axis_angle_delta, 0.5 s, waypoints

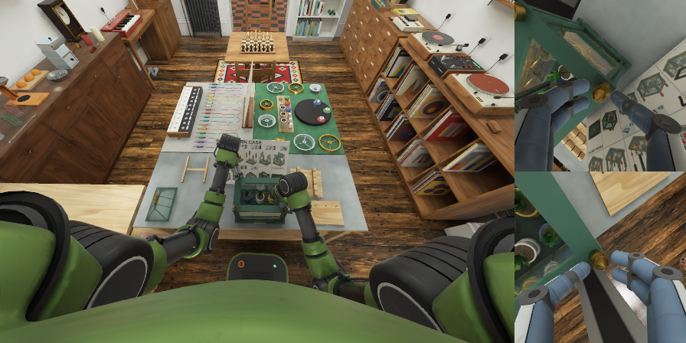R 362 -110 224, -15 -30 -94, -39 -86 33, 25, tips 0 -21 145, 12 21 146, -12 21 147. L 519 133 224, -28 -18 -94, 77 54 -33, 25, tips 0 21 145, 12 -21 147, -12 -20 146. Base. Camera 99 6 986, 51 3 -86, 5 -100 0

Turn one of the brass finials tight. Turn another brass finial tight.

right position: 0.1 -0.5 -1.3; rotation: 0.53 -0.10 0.84 36.8; gripper: 2.6; thumb: 0.0 -0.1 0.0; index: 0.0 0.0 0.0; middle: 0.0 0.0 0.0
left position: -0.1 -0.3 -1.3; rotation: 0.40 -0.34 0.85 37.7; gripper: 2.6; thumb: 0.0 0.0 0.0; index: 0.0 -0.1 0.0; middle: 0.0 0.0 0.0
base: 0.0 0.0 0.0
